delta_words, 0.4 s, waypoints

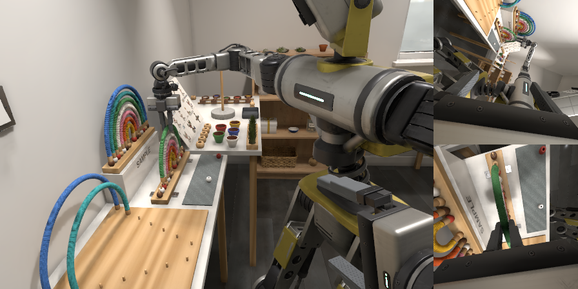R -203 377 993, 0 100 0, 99 0 -12, 15. L 141 258 295, -27 25 93, -15 -96 22, 110. Base. Camera 587, -2 42 91, 100 5 0

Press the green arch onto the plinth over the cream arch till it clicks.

R down 22 tipaway 0 close 15 L right 0 tipaway 0 B500500500
